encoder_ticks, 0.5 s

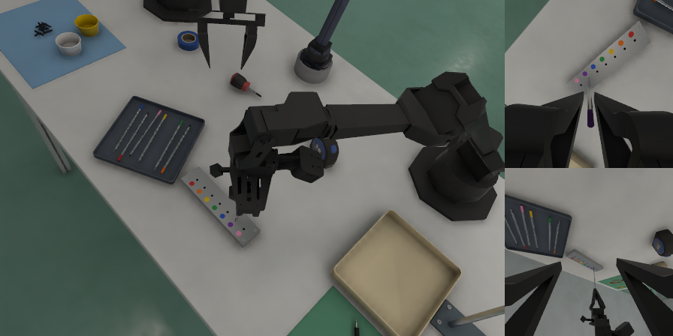R joints 63 2 106 -17 40 28, 307 -72 170, 41 40 -82, -70 71 -1, 66. L joints 36 44 40 0 96 165, 505 147 128, -1 -1 -100, -78 -63 1, 12. Camera 785 295 713, -48 -25 -84, -63 77 14
2763,2068,3250,1858,2503,2362,66,2455,2552,2502,2054,3139,3924,12

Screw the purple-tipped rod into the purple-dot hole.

2763,2068,3250,1858,2503,2362,66,2457,2560,2484,2053,3151,3480,0
